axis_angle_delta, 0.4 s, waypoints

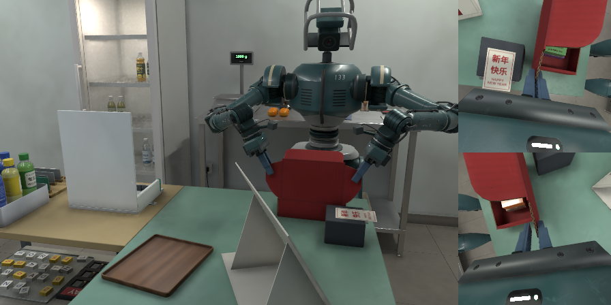R 522 -120 161, -1 48 -88, 100 1 -1, 15. L 515 151 159, 2 -49 -87, -100 -2 -1, 3. Base. Camera 1738 147 559, -91 -31 -26, -32 95 -1

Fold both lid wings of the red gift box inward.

right position: 0.0 0.2 -0.3; rotation: 0.24 0.23 0.94 0.7; gripper: 1.0
left position: 0.0 0.0 0.0; rotation: 0.95 0.14 -0.26 0.1; gripper: 0.3
base: 0.0 0.0 0.0
